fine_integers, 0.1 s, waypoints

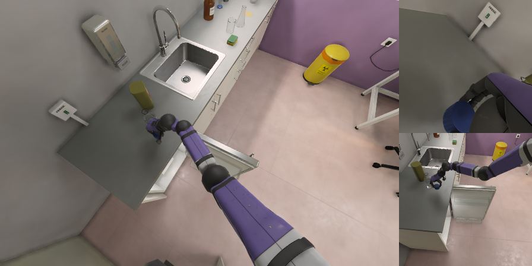R 605 -192 983, 1 0 -100, 99 14 1, 41, tips 15 16 122, 24 73 123, 7 72 123, -8 28 65, -17 31 57. Base. Camera 229 -50 1747, 19 -33 -92, -86 -50 0
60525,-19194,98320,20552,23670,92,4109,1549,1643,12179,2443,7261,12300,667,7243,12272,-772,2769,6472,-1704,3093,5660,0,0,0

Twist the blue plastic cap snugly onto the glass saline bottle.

60525,-19194,102320,20559,23660,93,2717,1745,4074,11559,2275,5992,12087,612,5965,11863,-780,2768,6381,-1662,3110,5707,0,0,0
